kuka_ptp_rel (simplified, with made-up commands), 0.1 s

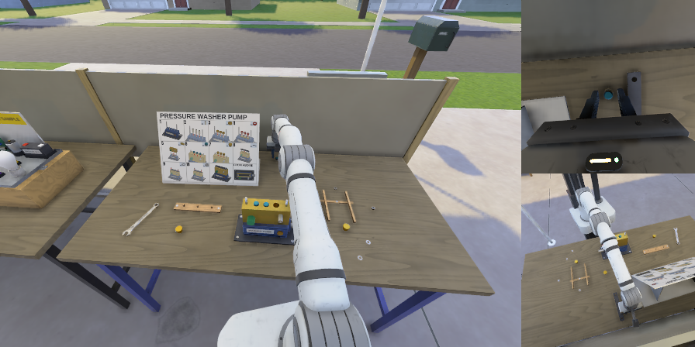R joints 8 72 35 -2 61 8, 855 -112 28, 20 -5 -98, -25 -97 0, 34. Torso joints 465. Base. Camera 6 135 703, 73 -13 -67, -18 -98 0

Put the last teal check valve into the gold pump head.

PTP_REL {A1 0.00, A2 0.06, A3 -0.11, A4 0.00, A5 0.05, A6 0.00}
GRIP(10.8)
